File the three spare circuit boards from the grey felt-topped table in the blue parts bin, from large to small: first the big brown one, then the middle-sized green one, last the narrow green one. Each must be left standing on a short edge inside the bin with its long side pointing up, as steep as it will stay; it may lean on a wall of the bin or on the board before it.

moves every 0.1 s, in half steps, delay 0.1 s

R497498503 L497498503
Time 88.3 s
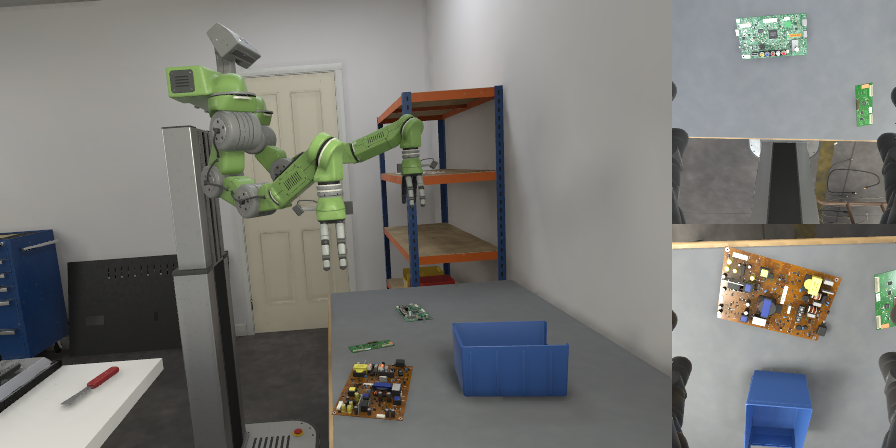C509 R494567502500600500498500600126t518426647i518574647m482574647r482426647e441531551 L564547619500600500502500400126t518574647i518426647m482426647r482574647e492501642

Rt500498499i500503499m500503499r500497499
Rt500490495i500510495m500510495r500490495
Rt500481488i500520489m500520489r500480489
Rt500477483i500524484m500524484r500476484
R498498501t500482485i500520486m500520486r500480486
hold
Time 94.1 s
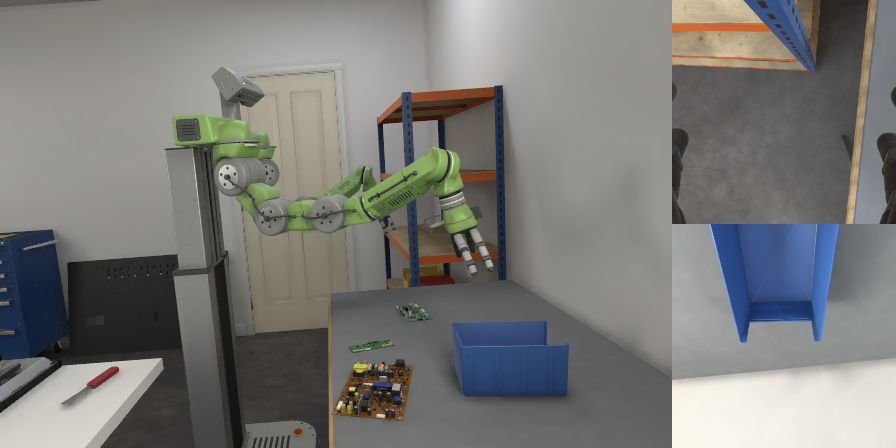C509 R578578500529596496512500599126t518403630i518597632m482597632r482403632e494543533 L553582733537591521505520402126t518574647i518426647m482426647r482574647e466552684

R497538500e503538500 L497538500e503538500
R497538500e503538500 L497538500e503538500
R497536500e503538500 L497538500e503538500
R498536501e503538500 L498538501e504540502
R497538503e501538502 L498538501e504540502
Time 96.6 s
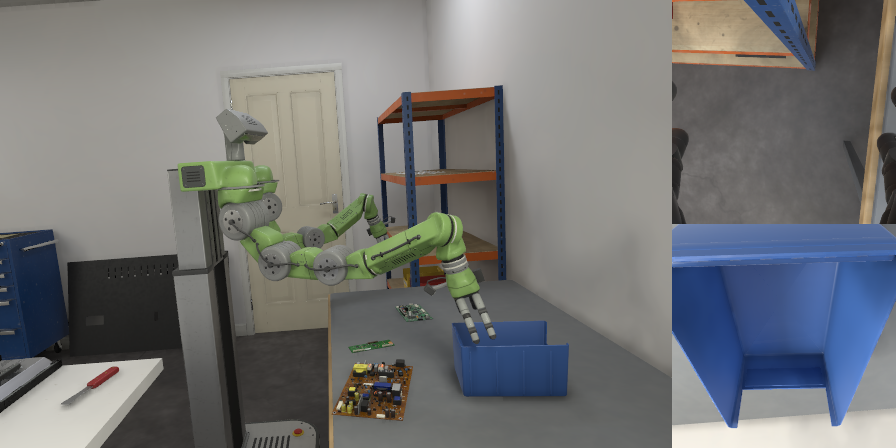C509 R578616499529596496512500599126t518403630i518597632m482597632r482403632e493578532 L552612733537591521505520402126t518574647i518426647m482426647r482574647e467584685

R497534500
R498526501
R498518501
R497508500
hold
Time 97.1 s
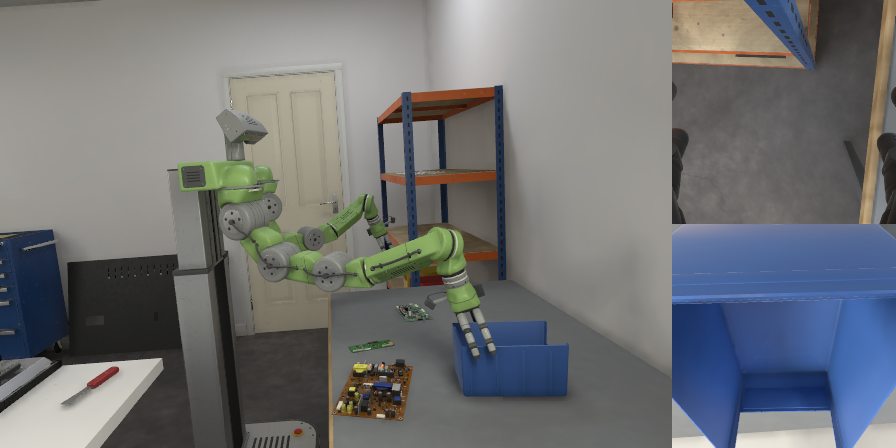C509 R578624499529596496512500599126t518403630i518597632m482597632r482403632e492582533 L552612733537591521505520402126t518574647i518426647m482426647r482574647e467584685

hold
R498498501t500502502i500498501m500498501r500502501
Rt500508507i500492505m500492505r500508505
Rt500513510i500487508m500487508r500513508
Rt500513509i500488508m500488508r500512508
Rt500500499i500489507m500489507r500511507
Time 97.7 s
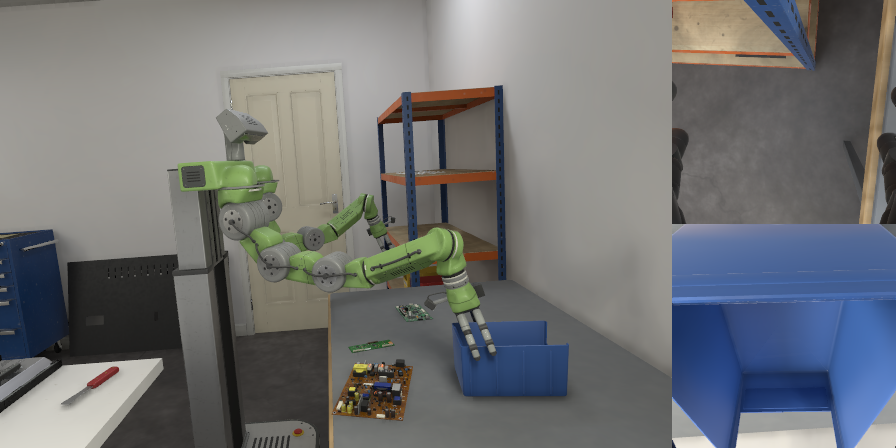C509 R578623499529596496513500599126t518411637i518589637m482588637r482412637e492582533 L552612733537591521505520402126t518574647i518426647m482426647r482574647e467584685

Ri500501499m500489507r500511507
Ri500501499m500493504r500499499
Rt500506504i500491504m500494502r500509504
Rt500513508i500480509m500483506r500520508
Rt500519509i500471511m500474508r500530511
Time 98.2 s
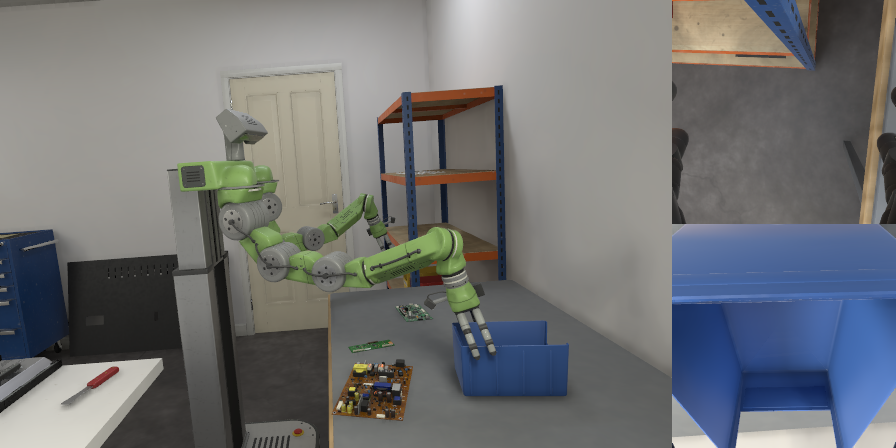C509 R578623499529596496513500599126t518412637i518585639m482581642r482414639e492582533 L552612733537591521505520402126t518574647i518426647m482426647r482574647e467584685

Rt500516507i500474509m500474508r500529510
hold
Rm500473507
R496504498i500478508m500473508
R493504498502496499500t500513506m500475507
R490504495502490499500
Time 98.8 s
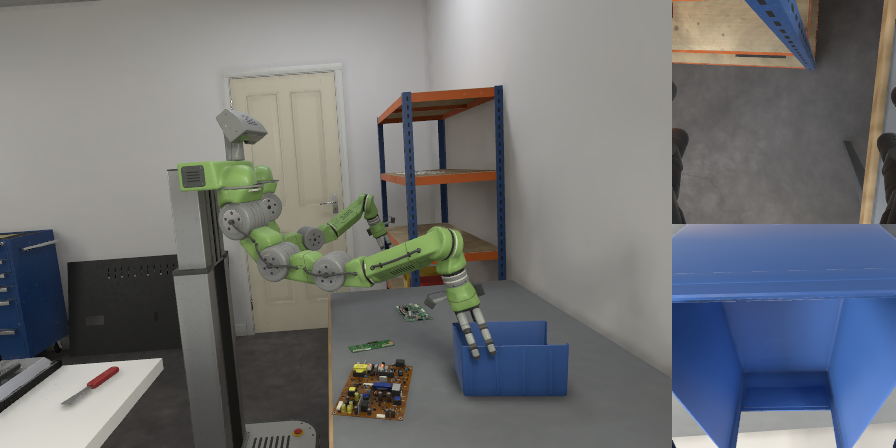C509 R578623499529596496513500599126t518416639i518581641m482579642r482416640e492582533 L552612733537591521505520402126t518574647i518426647m482426647r482574647e467584685

R485504492500486500500
R481504490502482499500
R480504488502480499500
R480504488502478499500
R480504486502476499500
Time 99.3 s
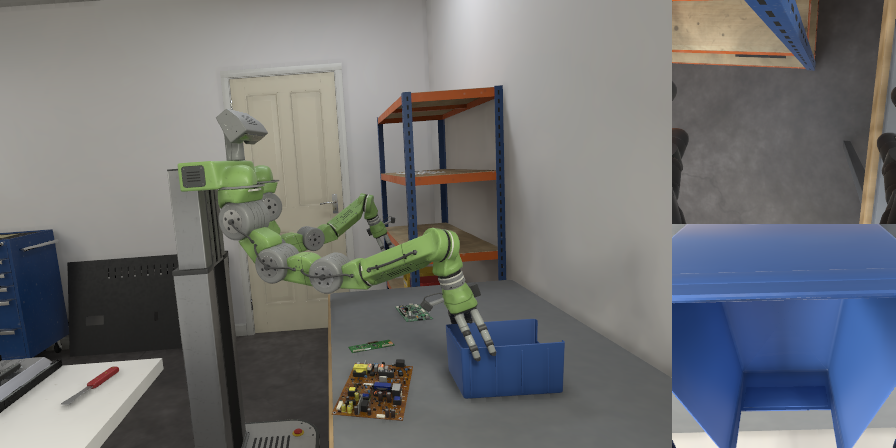C509 R575623497529596500499500600126t518416639i518581640m482579642r482416640e490583531 L552612733537591521505520402126t518574647i518426647m482426647r482574647e467584685

R481504487500476500500
R481504487500478500500t500512505m500474508
R482504489502480499500
R485504492502482499500
R489504493502488499500
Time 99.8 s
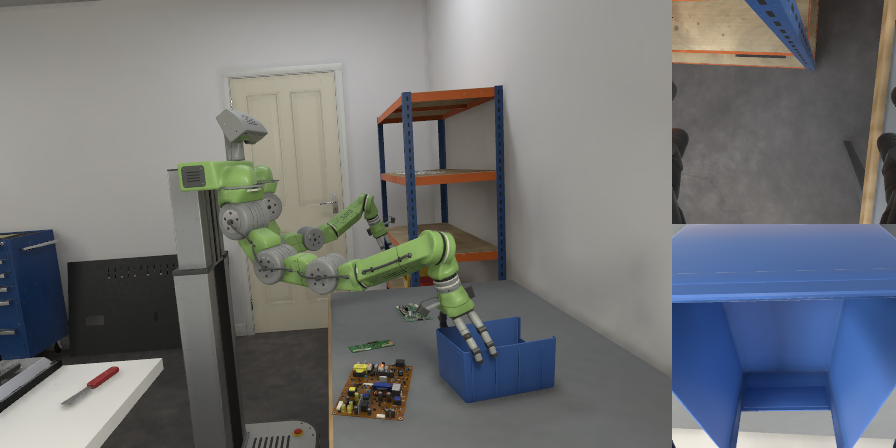C509 R571623494529596506479500598126t518416639i518581640m482579642r482416640e488582528 L552612733537591521505520402126t518574647i518426647m482426647r482574647e467584685

R492504494500492500500
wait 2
Rt500509504i500482507m500477507r500524508
Rt500504502i500493504m500491504r500510505
Rt500499500i500500501m500501500r500499500
Rt500499499i500501499m500501499r500499499
Rt500499499i500500499m500501499r500499499
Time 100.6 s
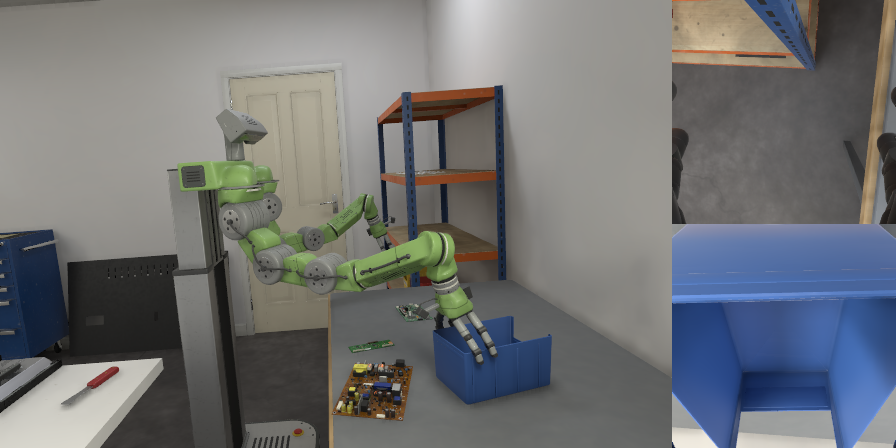C509 R569623494528596508473500596126t518415638i518584640m482581642r482414640e487582527 L552612733537591521505520402126t518574647i518426647m482426647r482574647e467584685

Rt500499499i500500499m500501499r500499499
Rt500496497i500503499m500504497r500496497
Rt500489492i500510495m500514492r500490493
Ri500512493m500514491r500491494
Rt500495497m500510494
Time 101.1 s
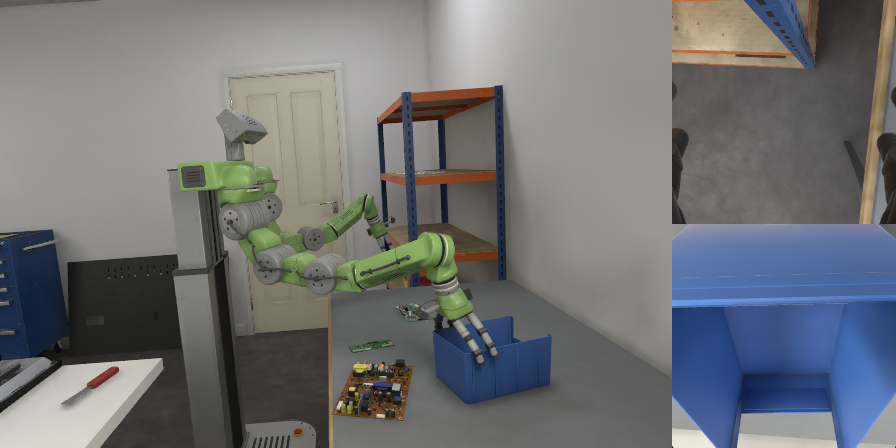C509 R569624493528596508473500596126t518411635i518588637m482585639r482411637e487582527 L553612733537591521505520402126t518574647i518426647m482426647r482574647e467584685

Ri500503498
R498488501
R498476501
R497462500
R496450501500498500500t500501501i500498501m500498501r500502501
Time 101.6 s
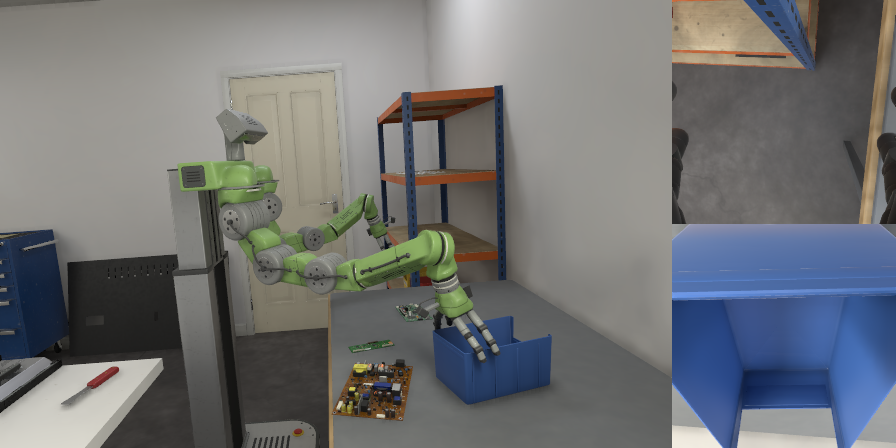C509 R569622493528596508473500596126t518404631i518596632m482597632r482404633e487581527 L552612733537591521505520402126t518574647i518426647m482426647r482574647e467584685

R476446497497488503500t500504504i500494503m500494503r500505503
R448450492491476505500r500505503
R420466484488460508500t500504504i500495504m500495504r500505504 L497498500
R398486479485448510500t500501501i500498502m500498502r500502501
R388504477485442513500t500506503i500490505m500490505r500509504
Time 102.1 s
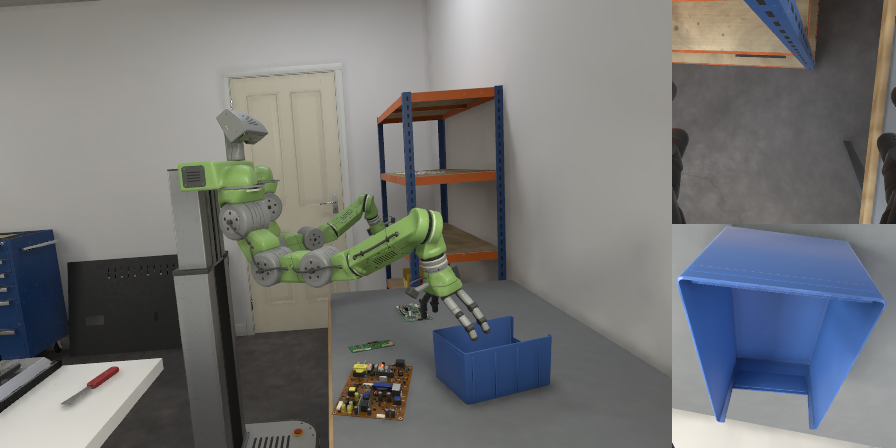C509 R559609491524597507456505590126t518408635i518591635m482591635r482409636e484577526 L553612733537591521505520402126t518574647i518426647m482426647r482574647e467584685

R388516477485440516500t500502501i500497502m500497502r500503502
R391530477487442516500t500506503i500491504m500491504r500509505
R398544479489446515500t500510505i500486506m500485506r500515507
R411558481493452514500t500499500i500504498m500503498r500497498
R423568484495460512500e460518515 Le503502500
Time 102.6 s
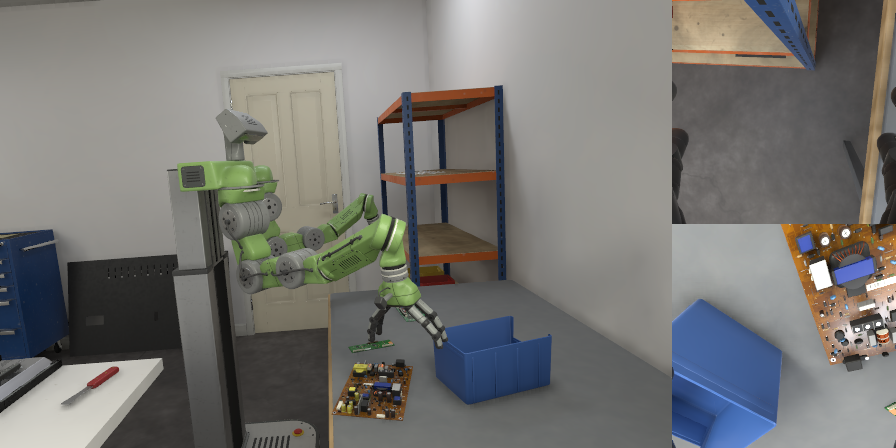C509 R530615484511599503416508553126t518416639i518580641m482580641r482420641e467578530 L552612733537591521505520402126t518574647i518426647m482426647r482574647e467584685

R436570486496466511500
R447562490496472508500m500505498
R454552492495476507500r500498499
R462542493497480505500
R476526497498488504500
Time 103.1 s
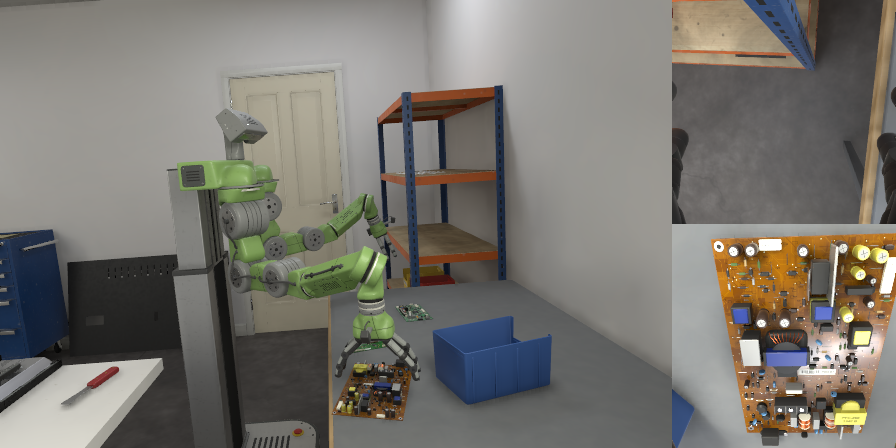C509 R513632480502600500403502524126t518411637i518589637m482589637r482412637e458585533 L552612732537591521505520402126t518574647i518426647m482426647r482574647e467584685

hold
hold
hold
hold
hold
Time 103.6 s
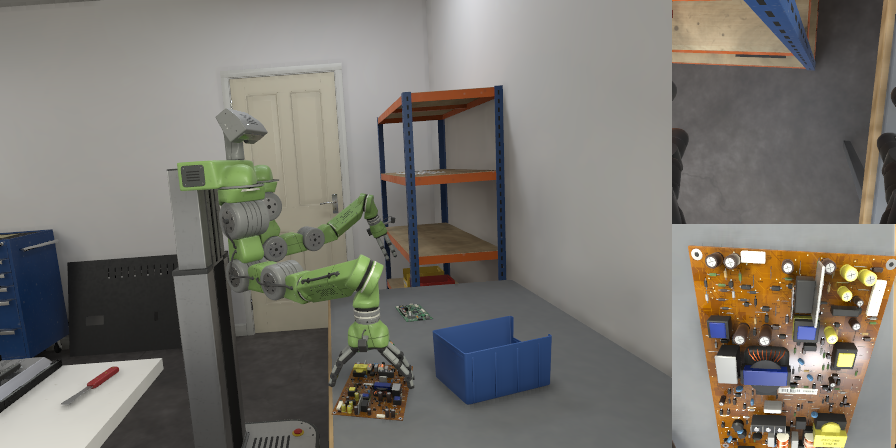C509 R511636480500600500402500519126t518411637i518589637m482589637r482411637e457586534 L552612733537591521505520402126t518574647i518426647m482426647r482574647e467584685

R500500500
hold
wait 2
R501508517
R503518531500502500500
R502528530
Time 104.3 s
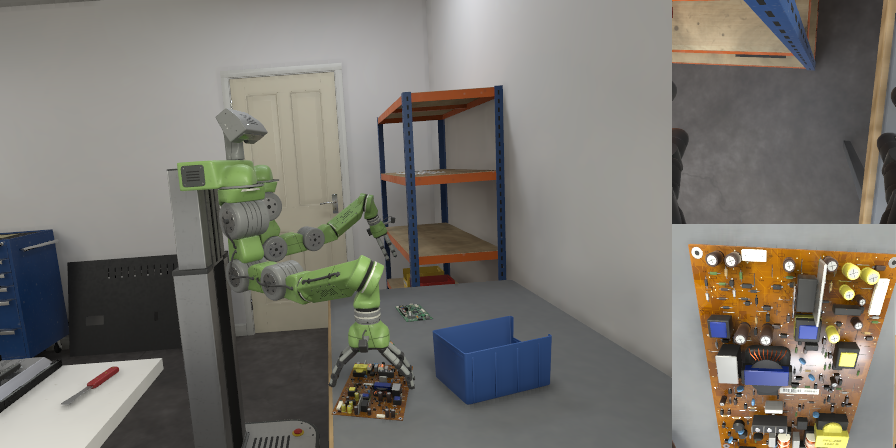C509 R511636480500600500402500519126t518411637i518589637m482589637r482411637e457587535 L552612732537591521505520402126t518574647i518426647m482426647r482574647e467584685

R501532520
R499534508
R498530501
R497526500
R497518500
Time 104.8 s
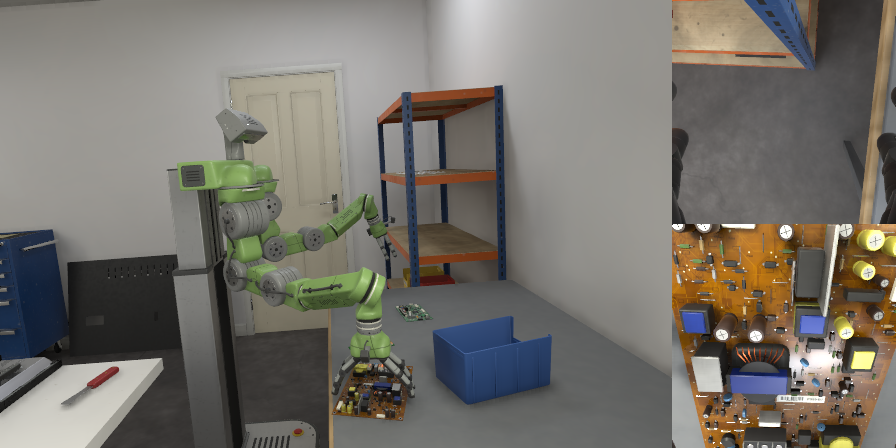C509 R512645486500600500402500520126t518411637i518589637m482589637r482411637e455592538 L552612733537591521505520402126t518574647i518426647m482426647r482574647e467584685

R498508501
R498502501
hold
hold
Rt500503502i500497502m500496502r500502501
Rt500509506i500492506m500491506r500507505
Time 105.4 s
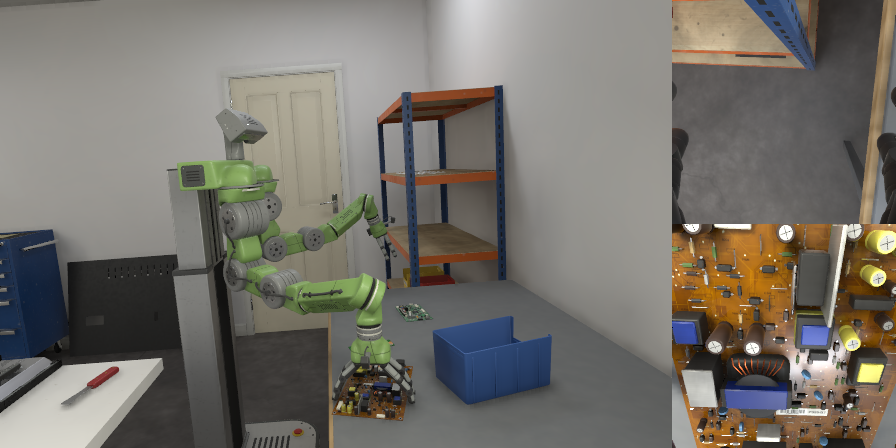C509 R512648486500600500402500520126t518411637i518589637m482589637r482411637e455593538 L552612733537591521505520402126t518574647i518426647m482426647r482574647e467584685

Rt500512508i500488508m500488508r500511508
Rt500511507i500488507m500489507r500510507
Rt500509504i500499500m500487505r500512505
Rt500497498m500485504r500514504
Rt500495497
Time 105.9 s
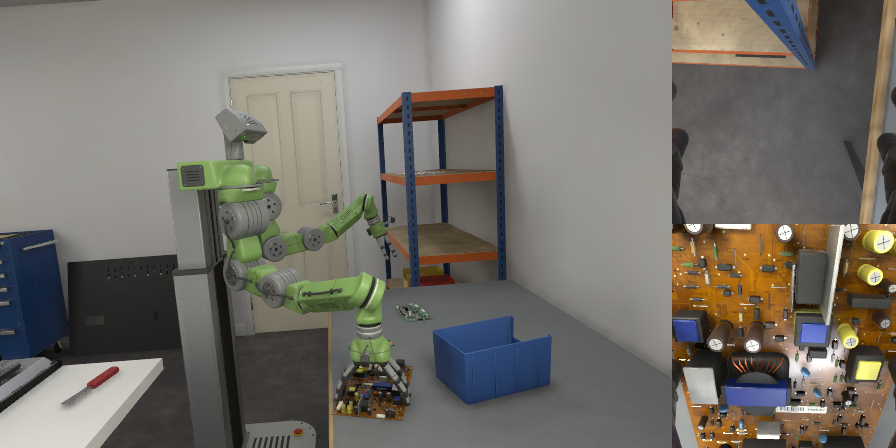C509 R512647486500600499402500520126t518422645i518582642m482579644r482421644e455593538 L552612733537591521505520402126t518574647i518426647m482426647r482574647e467584685

Rr500510502
Rm500487502r500513501
Rm500483502r500503501
Rm500483502
Rt500510504i500492503m500486504r500515504
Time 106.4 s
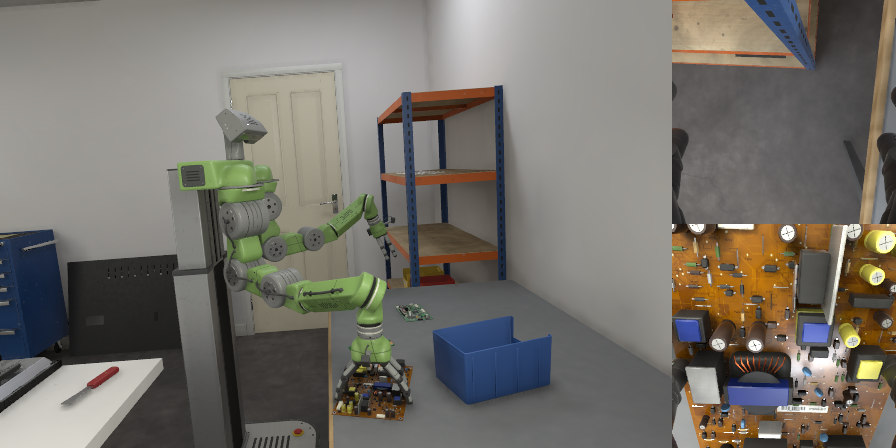C509 R512647485500600500402500520126t518417642i518583641m482571644r482428644e456593538 L552612733537591521505520402126t518574647i518426647m482426647r482574647e467584685

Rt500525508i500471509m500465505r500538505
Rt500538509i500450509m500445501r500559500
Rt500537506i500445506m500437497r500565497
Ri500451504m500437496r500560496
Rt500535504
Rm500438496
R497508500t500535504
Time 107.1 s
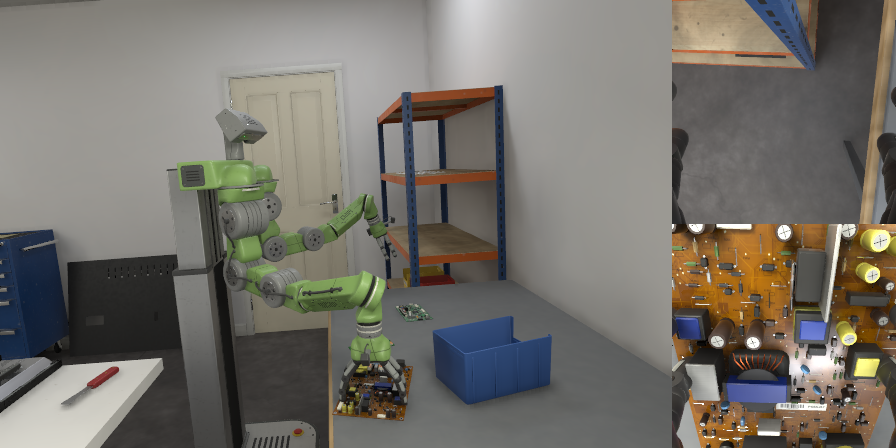C509 R512647485501600499402501520126t518430647i518573646m482568645r482435647e455593538 L552612733537591521505520402126t518574647i518426647m482426647r482574647e467584685

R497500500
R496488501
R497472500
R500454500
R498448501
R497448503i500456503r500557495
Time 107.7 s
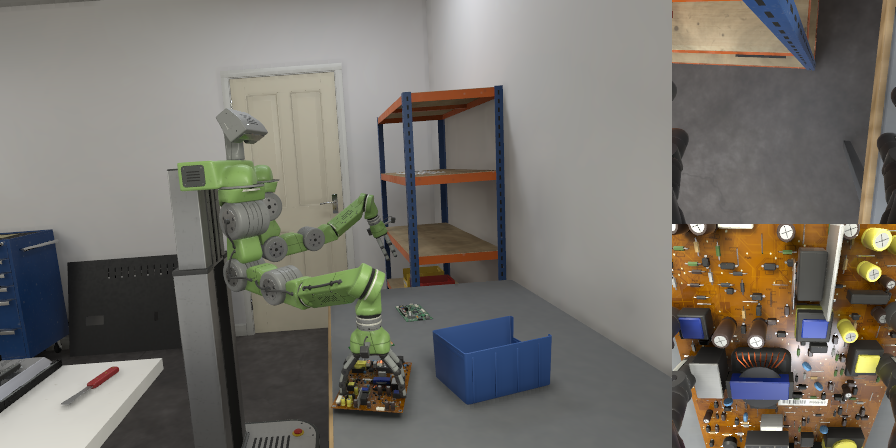C509 R512641485500600499402500520123t518430647i518569647m482569645r482436647e455591538 L553612732537591521505520402126t518574647i518426647m482426647r482574647e467584685

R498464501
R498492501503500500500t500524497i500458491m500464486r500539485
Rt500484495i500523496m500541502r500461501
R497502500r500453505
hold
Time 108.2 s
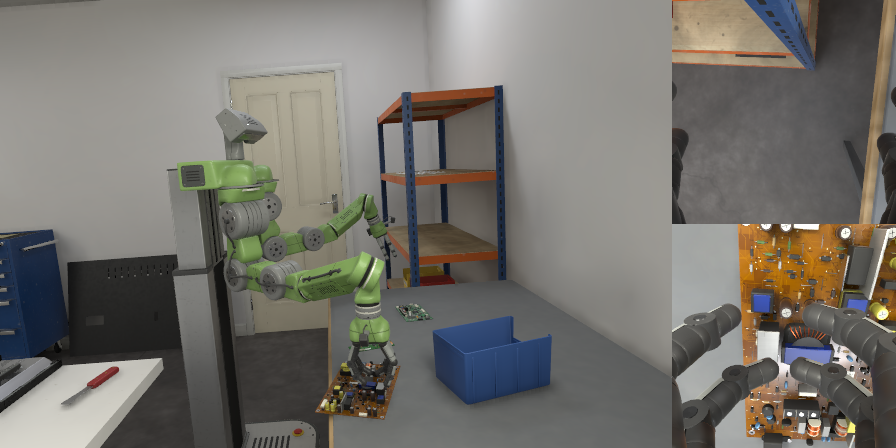C509 R512635485500600500402500520055t518459649i518530648m482524646r482476646e456587537 L552612733537591521505520402126t518574647i518426647m482426647r482574647e467584685

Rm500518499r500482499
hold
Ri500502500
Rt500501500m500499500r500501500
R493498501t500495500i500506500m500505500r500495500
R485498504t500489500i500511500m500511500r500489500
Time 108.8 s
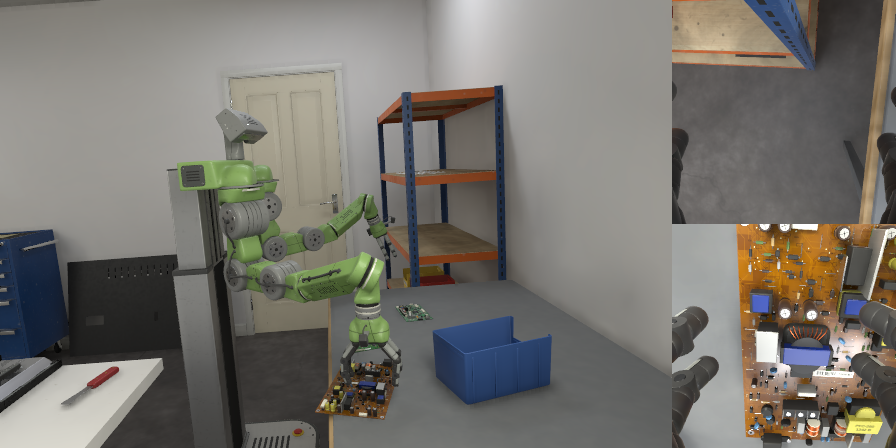C509 R512636486500600500402500520093t518446646i518555647m482554647r482446646e456587537 L552612733537591521505520402126t518574647i518426647m482426647r482574647e467584685

R480498507500502500500t500486500i500515500m500516500r500484500
R478498505t500486500i500517499m500518499r500483499
R478500505t500484496i500517495m500518495r500483495e488512508 Le501498502
R478500505500502500500t500482493i500517492m500517492r500483492e487514509
R478500505t500484492i500514492m500513492r500486492e490512506 Le501498502
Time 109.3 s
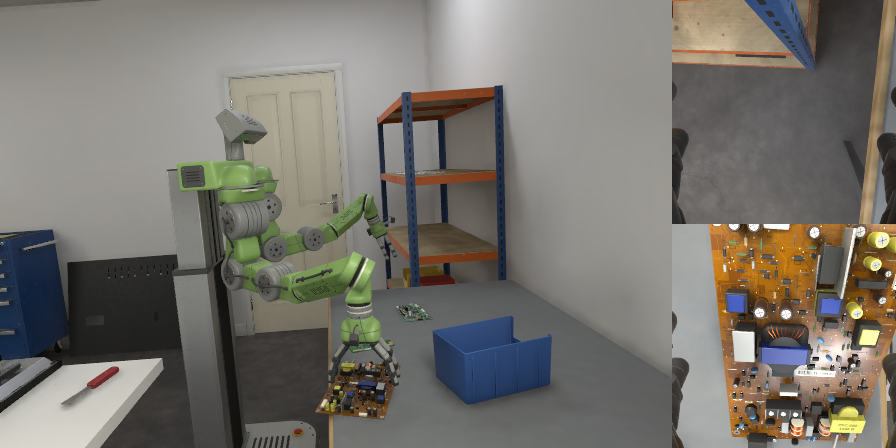C509 R506636487501600500402501521126t518423645i518577644m482578644r482423644e452588539 L552612733537591521505520402126t518574647i518426647m482426647r482574647e467584685

R481498506t500489493i500509494
R483500504t500495496m500504497
R484498503t500500499
hold
hold
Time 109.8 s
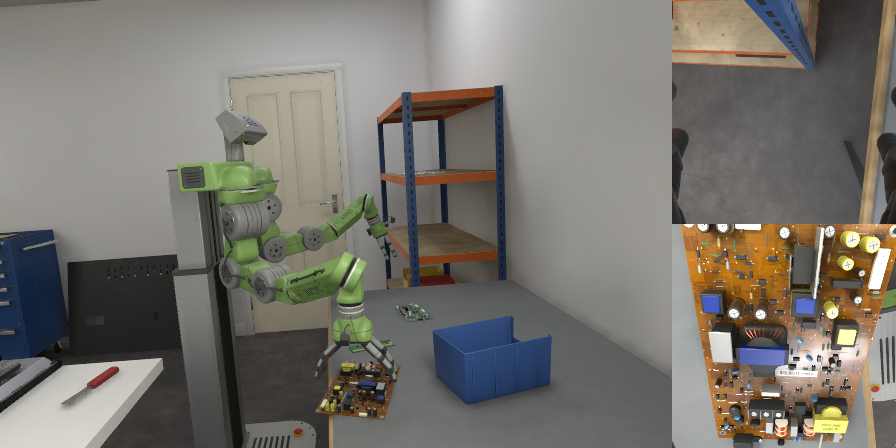C509 R502635488501600500402501522126t518410637i518589637m482589637r482411638e449590542 L552612733537591521505520402126t518574647i518426647m482426647r482574647e467584685

hold
hold
hold
R498500501500502500500
R497510500
R497522500
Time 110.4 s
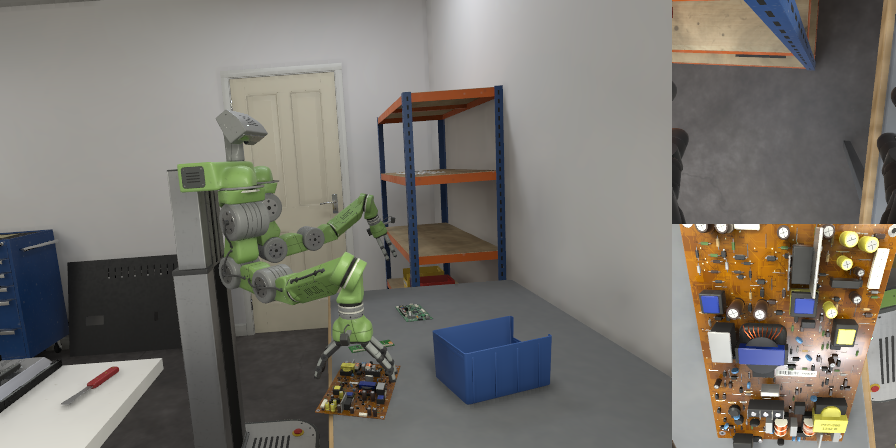C509 R502636488500600500403500523126t518411637i518589637m482589637r482411638e449590542 L552612733537591521505520402126t518574647i518426647m482426647r482574647e467584685

R497532500
R498534501
R498532501
R500528500
R499522498
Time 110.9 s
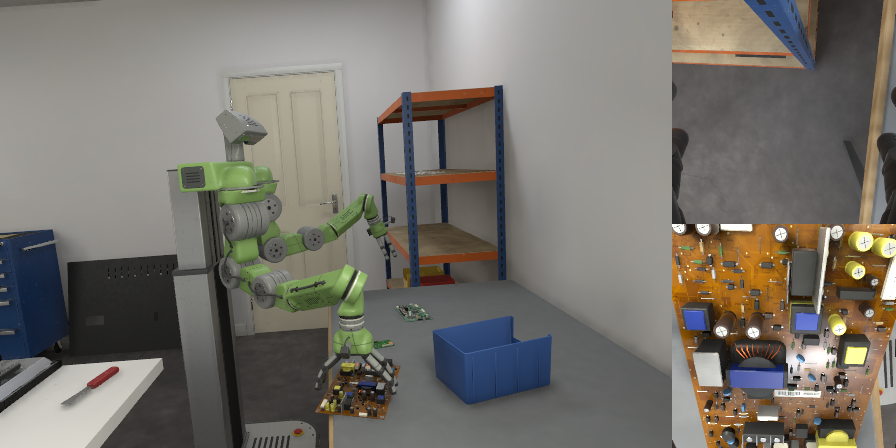C509 R502644488500600500403500523126t518411637i518589637m482589637r482411638e449595542 L552612733537591521505520402126t518574647i518426647m482426647r482574647e467584685

R497516500
R498508501
hold
hold
Rt500503502i500498501m500497502r500504502
Rt500508506i500493505m500492506r500509506
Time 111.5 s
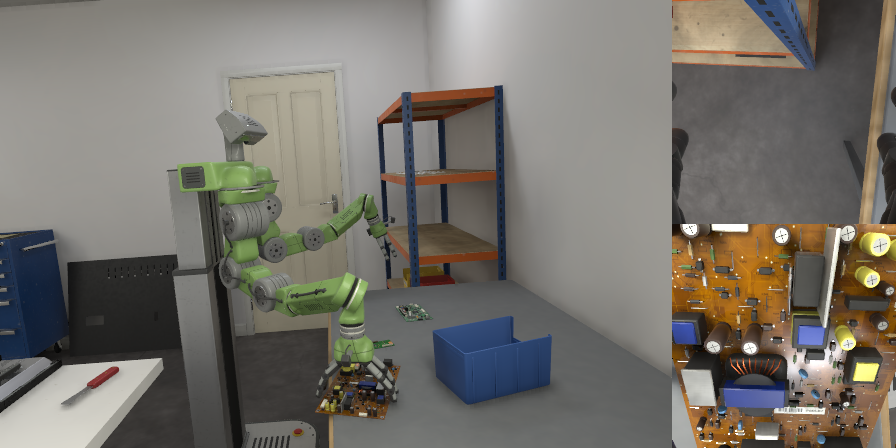C509 R502648488500600500403500523126t518411637i518589637m482589637r482411638e448597542 L552612733537591521505520402126t518574647i518426647m482426647r482574647e467584685

Rt500512508i500489508m500487508r500513508
Rt500512507i500489507m500487507r500512507
Rt500511504i500488506m500486505r500512505
Rt500509502i500499500m500488503r500512502
Rm500490501r500510501
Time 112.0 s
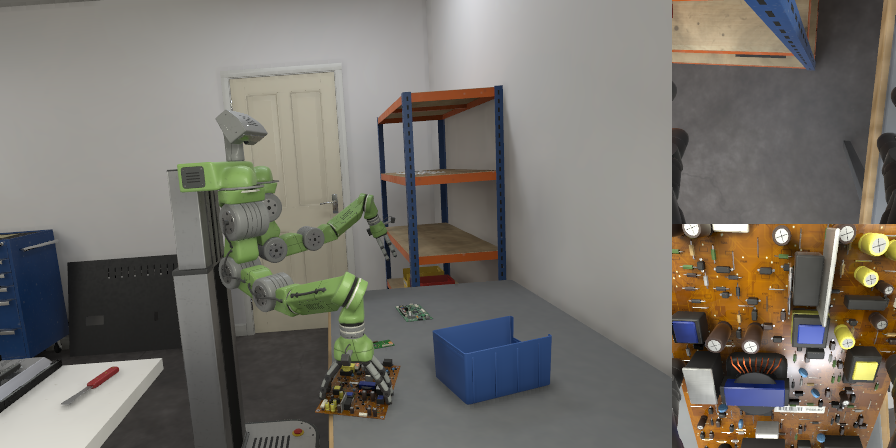C509 R502647488500600500403500523126t518423645i518581643m482577645r482423645e448597542 L552612733537591521505520402126t518574647i518426647m482426647r482574647e467584685

Rt500493497m500488501r500512500
R497504500m500485501r500514501
Rt500498500i500499501m500495502r500508502
Rt500515506i500481507m500477505r500522505
Rt500530508i500459509m500456503r500544503
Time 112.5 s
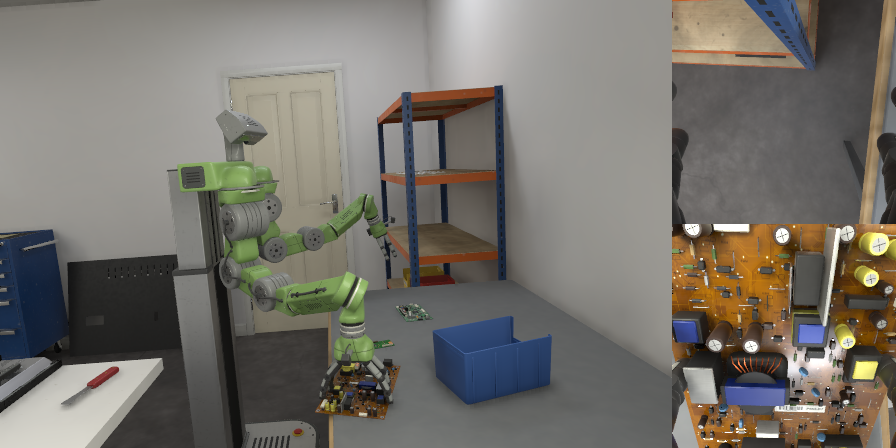C509 R502647488500600500403500523126t518421643i518581642m482569645r482432645e449597542 L552612733537591521505520402126t518574647i518426647m482426647r482574647e467584685

Rt500540506i500441506m500438496r500562496
Ri500447504m500437495r500562495
Ri500451504
Rm500438496
hold
R496498501
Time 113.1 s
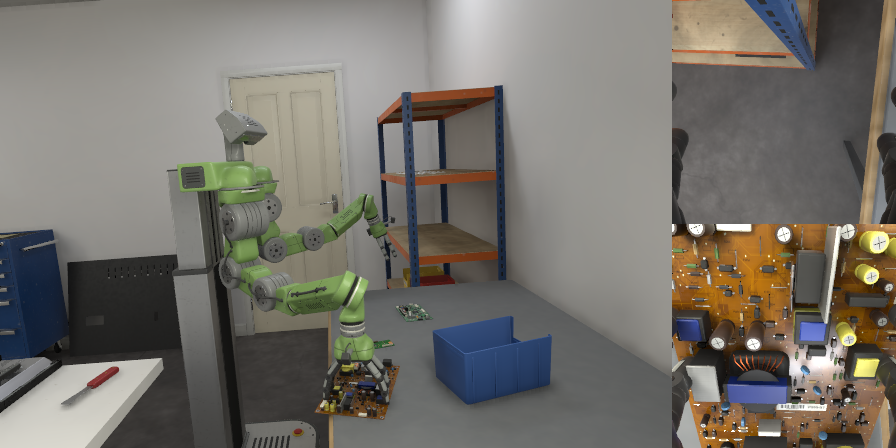C509 R502647488500600499403500523126t518429647i518572646m482568646r482435646e449597542 L552612733537591521505520402126t518574647i518426647m482426647r482574647e467584685

R496486501
R498470501
R500456500
R498450501
R498446501
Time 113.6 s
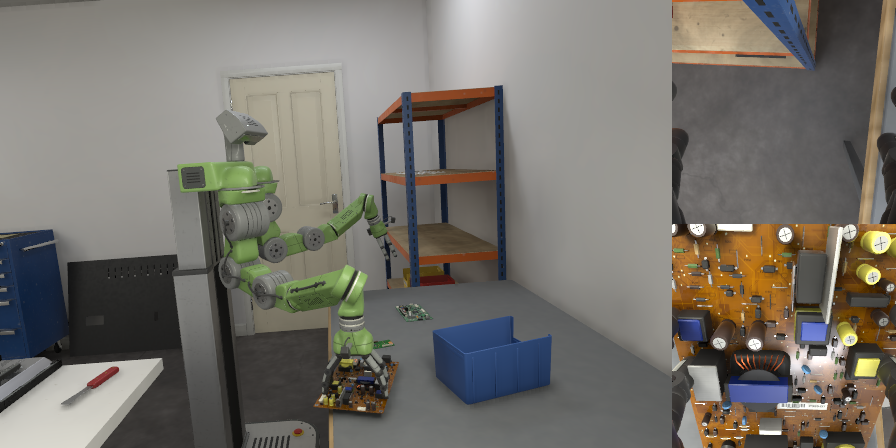C509 R502642488500600499403500523126t518430648i518573646m482568646r482435647e449594542 L553612732537591521505520402126t518574647i518426647m482426647r482574647e467584685

R498464501
R499484498
hold
hold
R510474502496498495500i500451504m500436495
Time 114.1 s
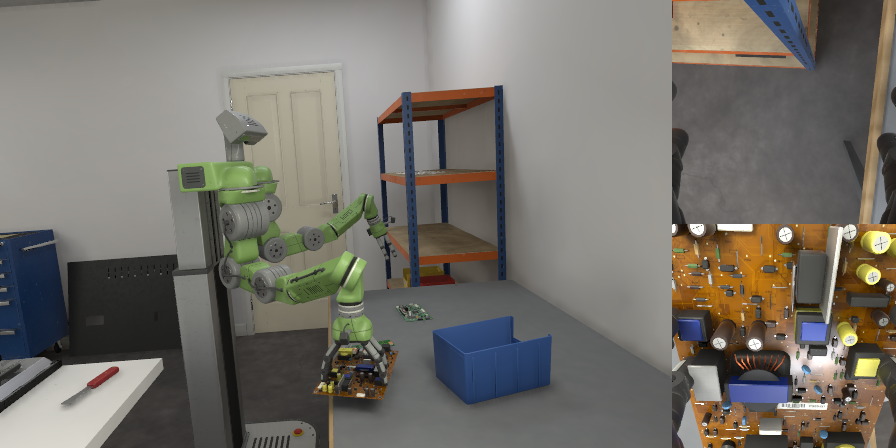C509 R502635488500600499403500523126t518430648i518573646m482568646r482435647e449590542 L552612733537591521505520402126t518574647i518426647m482426647r482574647e467584685

R524450503487494490500
R535432504478492490500
R542422506474492488500
R551410507469492485500
R555404506463490484500
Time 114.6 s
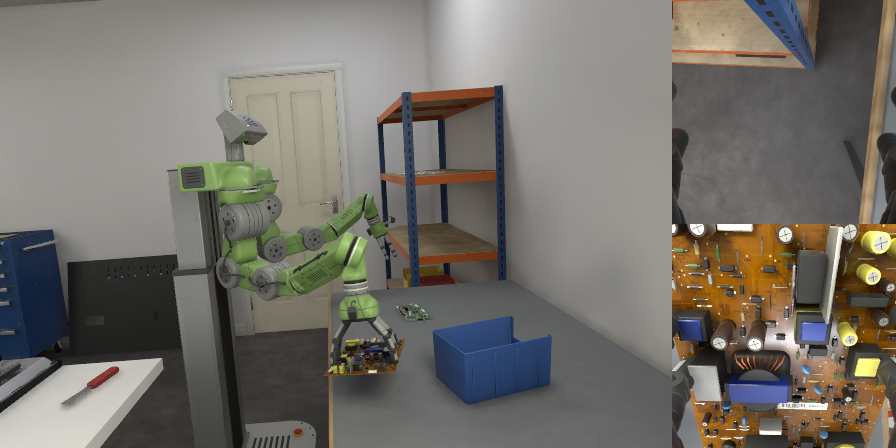C509 R510622488508598483402511517126t518430648i518573646m482568646r482435647e450589545 L552612732537591521505520402126t518574647i518426647m482426647r482574647e467584685

R559400505460490484500
R562404505459490482500
R565410505457490484500
R568414506455490484500
R570414506453490485500
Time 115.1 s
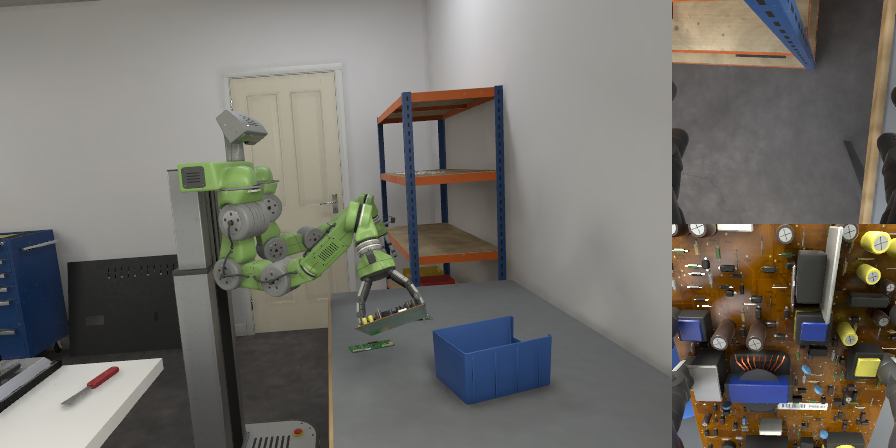C509 R528596488525582448404529499126t518430648i518573646m482568646r482435647e455588549 L552612733537591521505520402126t518574647i518426647m482426647r482574647e467584685

R572416504454490489500
R575418505455492496500
R579420504456496501500i500452504m500434495
R586428503457498505500
R593442502457500511500
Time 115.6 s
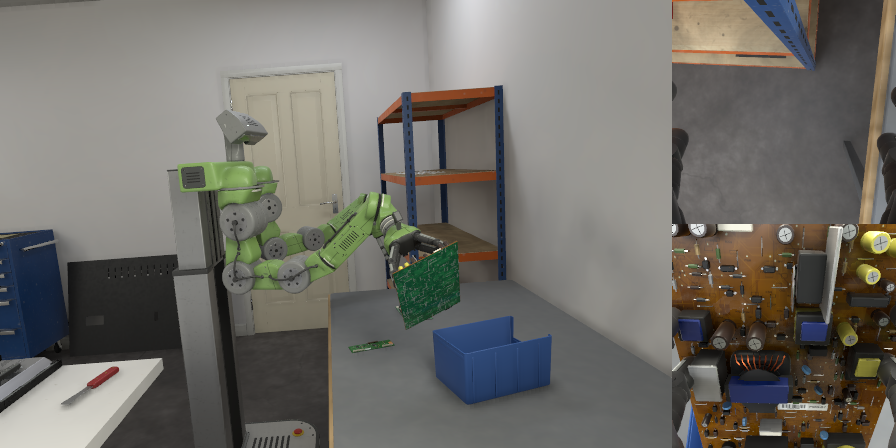C509 R549573489534551421407530479126t518430648i518573646m482568646r482435647e467587553 L552612733537591521505520402126t518574647i518426647m482426647r482574647e467584685

R593464502458500512500
R591482502459500514500
R579498501463502513500
R567508501469502510500
R552514500475500508500
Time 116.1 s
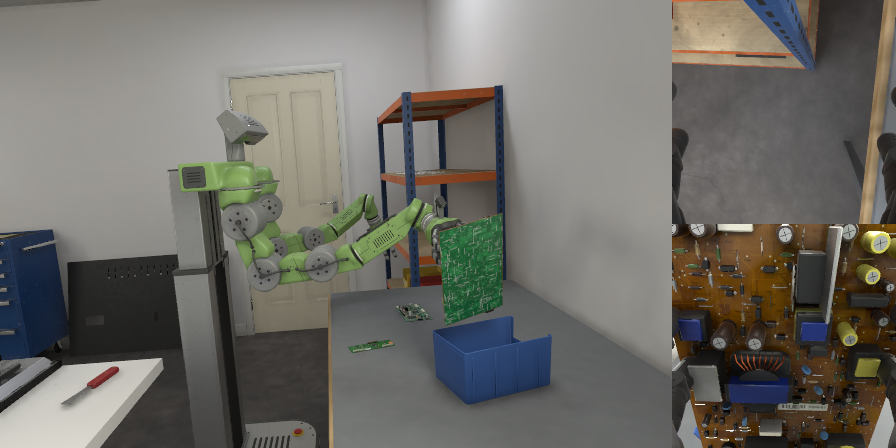C509 R575564490529520406404509473126t518430648i518573646m482568646r482435647e485581556 L553612733537591521505520402126t518574647i518426647m482426647r482574647e467584685

R538512499481500506500
R519508497490500503500t500535504i500453504
hold
hold
hold
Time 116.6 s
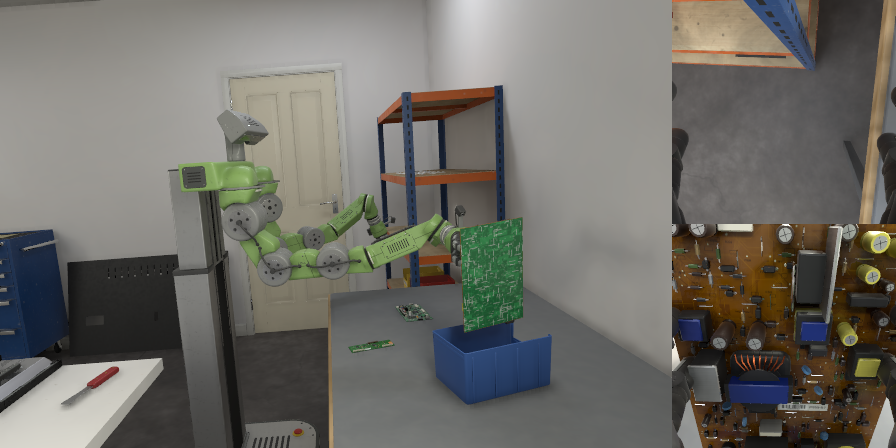C509 R584567490527508404404501473126t518430648i518573646m482568646r482435647e492580557 L553612733537591521505520402126t518574647i518426647m482426647r482574647e467584685

hold
Ri500454504m500433494
R496496498
hold
R494496500
R494496500
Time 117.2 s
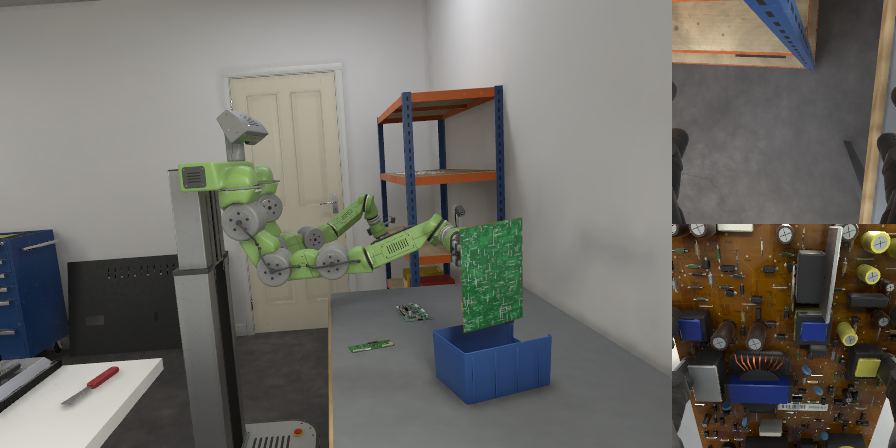C509 R584567489527508404404501473126t518430648i518573646m482568646r482435647e491580557 L553612733537591521505520402126t518574647i518426647m482426647r482574647e467584685

hold
hold
R499520498
R499544496497500500500
R498562491t500534504i500455504m500432494
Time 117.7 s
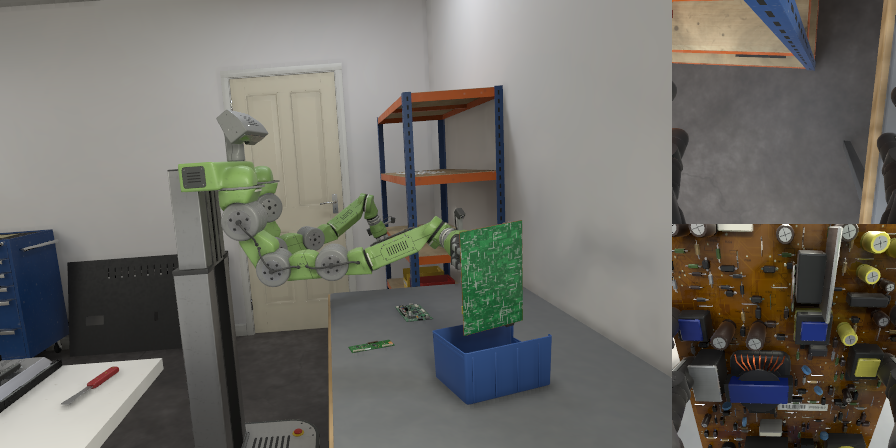C509 R584571489527508404404501473126t518430648i518573646m482568646r482435647e491581557 L552612733537591521505520402126t518574647i518426647m482426647r482574647e467584685

R499566490497500500500
R499570490
R499568490
R499560493
R499550493
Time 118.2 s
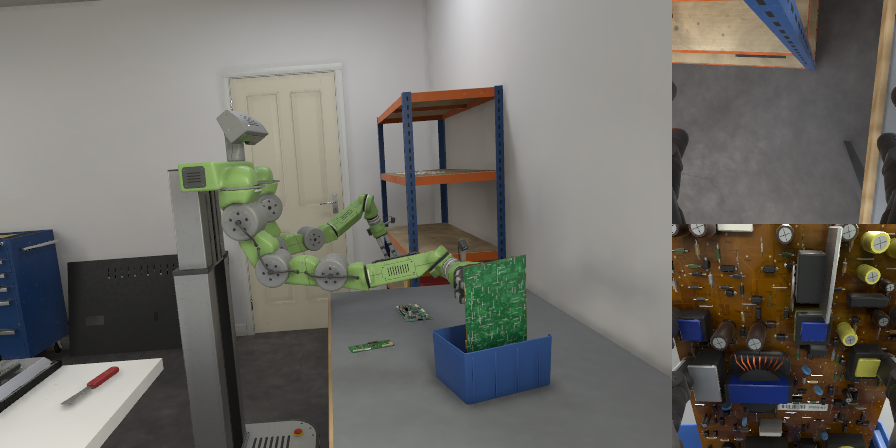C509 R584590486527506404404501473126t518430648i518573646m482568646r482435647e490588556 L553612733537591521505520402126t518574647i518426647m482426647r482574647e467584685

R498542494
R498536494
R499526490i500456505m500431494
R501518486
R501510486
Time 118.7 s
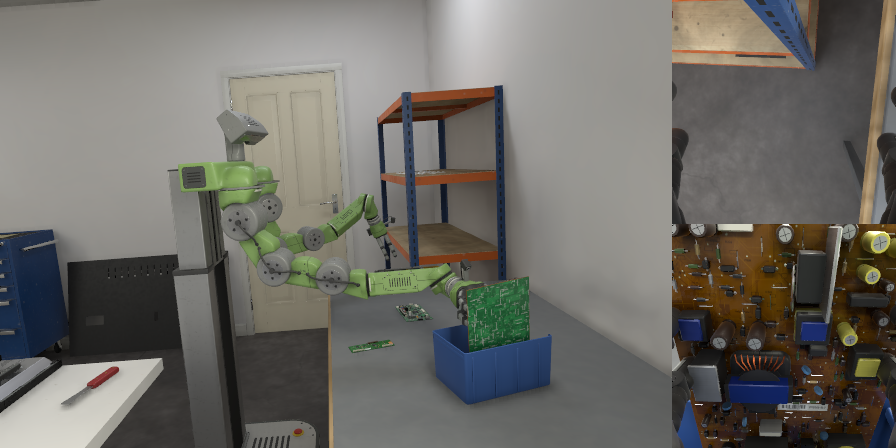C509 R585601484527506404404501473126t518430648i518573646m482568646r482435647e491591555 L553612733537591521505520402126t518574647i518426647m482426647r482574647e467584685

R499506490
R499502496
R497504500
hold
Ri500457504m500430493
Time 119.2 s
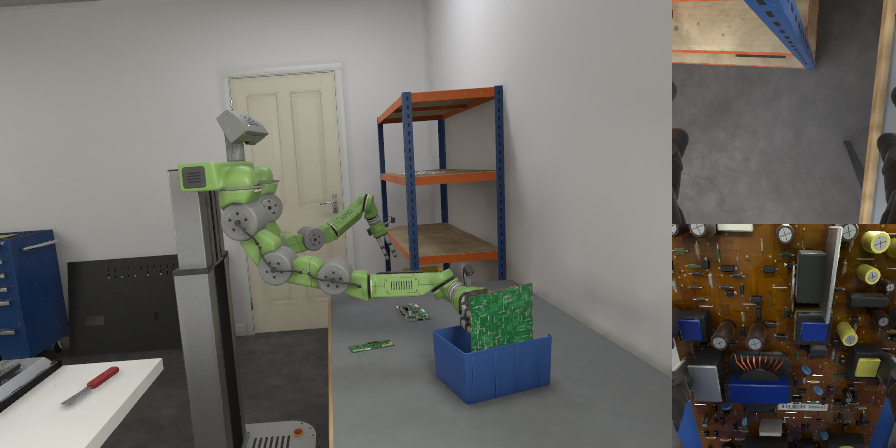C509 R586604482527506404404501473126t518430648i518573646m482568646r482435647e492591553 L552612733537591521505520402126t518574647i518426647m482426647r482574647e467584685

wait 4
R497496503
hold
hold
Ri500458505
hold
R497498500t500525504i500469505m500445500r500546500
Rt500508502i500490503m500481504r500516503
Rt500499500i500501500m500501500r500499500
Rt500499500i500501500m500501500r500499500
Rt500498500i500502500m500501500r500498500
Rt500498500i500502500m500501501r500498501
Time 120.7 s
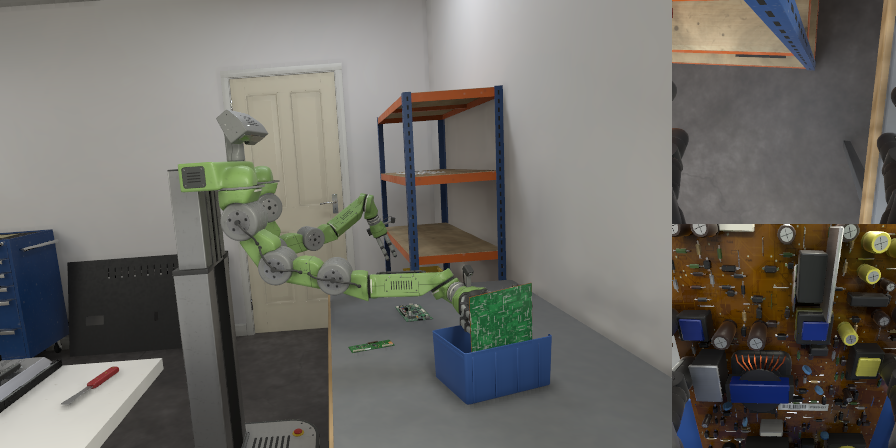C509 R586604482527506404404501473126t518428647i518574646m482572645r482434647e492591553 L552612733537591521505520402126t518574647i518426647m482426647r482574647e467584685

Rt500495498i500505498m500505500r500493500
Rt500489494i500510494m500512495r500486495
Rt500485490i500513491m500516491r500482491
Rm500512492r500485491
Ri500506496m500506495
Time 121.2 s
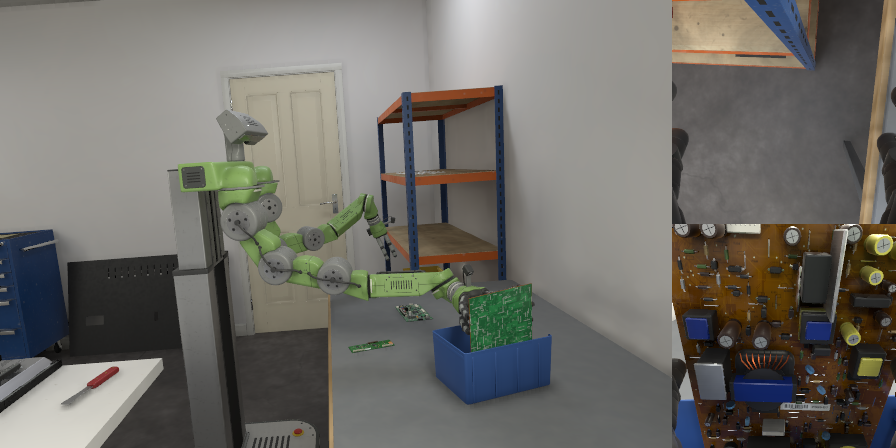C509 R586603482527506404404501473126t518417642i518583641m482583642r482420643e492591553 L552612733537591521505520402126t518574647i518426647m482426647r482574647e467584685

Ri500502499
hold
hold
R497498503
R493498514
R489496527
